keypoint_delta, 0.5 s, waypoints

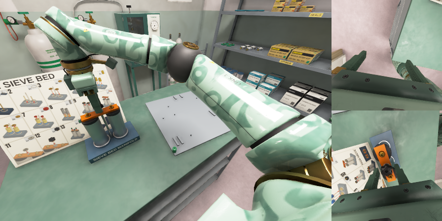R -233 250 324, 0 100 0, 48 0 -88, 43. L -514 227 -52, 0 100 0, 83 0 56, 110. Base. Head -34 40. Camera 459, 0 65 76, 100 0 0

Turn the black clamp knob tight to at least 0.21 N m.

R500499500467500444532501557 L500500500 B500500500 E501500
